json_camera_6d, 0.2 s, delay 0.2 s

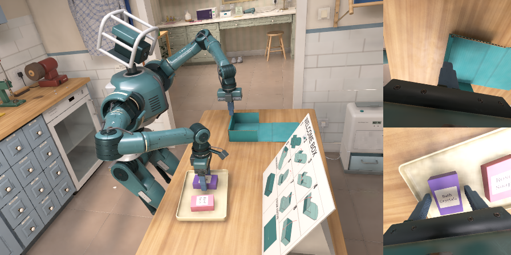R 55 201 1071, 14 87 48, -21 50 -84, 76. L 195 -74 1367, 15 86 48, 96 0 -29, 0. Base. Camera 1607, -15 -86 -49
{"right": {"position": [0.055, 0.201, 1.071], "rotation": [0.968, -0.016, -0.250, -0.210, 0.497, -0.842], "gripper": 0.076}, "left": {"position": [0.195, -0.074, 1.367], "rotation": [0.251, -0.507, 0.824, 0.956, -0.004, -0.294], "gripper": 0.000}, "base": [0.000, 0.000, 0.000]}

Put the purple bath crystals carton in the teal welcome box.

{"right": {"position": [0.055, 0.201, 1.071], "rotation": [0.968, -0.017, -0.250, -0.209, 0.498, -0.841], "gripper": 0.041}, "left": {"position": [0.195, -0.073, 1.367], "rotation": [0.251, -0.507, 0.824, 0.956, -0.004, -0.294], "gripper": 0.000}, "base": [0.000, 0.000, 0.000]}
